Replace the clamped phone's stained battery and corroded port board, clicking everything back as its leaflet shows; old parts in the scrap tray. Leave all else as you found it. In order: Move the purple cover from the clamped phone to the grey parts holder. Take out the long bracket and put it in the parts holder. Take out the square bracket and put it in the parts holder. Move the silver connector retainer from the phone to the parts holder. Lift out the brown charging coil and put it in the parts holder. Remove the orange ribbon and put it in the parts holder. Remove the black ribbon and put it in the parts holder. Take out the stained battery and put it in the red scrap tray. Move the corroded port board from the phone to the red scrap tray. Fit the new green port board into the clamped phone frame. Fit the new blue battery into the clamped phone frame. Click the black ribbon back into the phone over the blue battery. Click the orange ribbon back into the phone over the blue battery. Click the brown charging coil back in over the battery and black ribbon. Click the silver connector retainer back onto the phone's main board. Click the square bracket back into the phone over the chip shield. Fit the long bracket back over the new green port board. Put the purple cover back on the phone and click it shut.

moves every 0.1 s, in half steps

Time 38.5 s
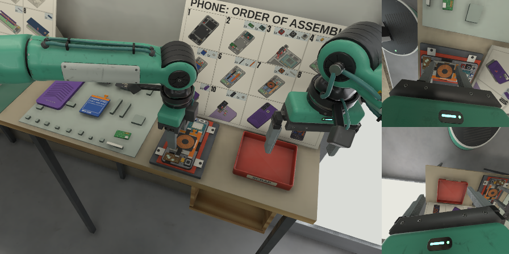C550 R558609327500600499400500501110e616570257 L498640357500600499530501595054e407575340

L502514501
L500514500
L498510499
hold
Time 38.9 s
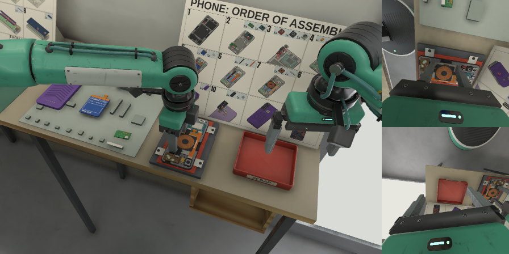C550 R558609327500600499400500501110e616570257 L499643358500600499530501595054e408577341

L499502498
L499500498500500500460
L499500498500500500460
L499500498500500500460
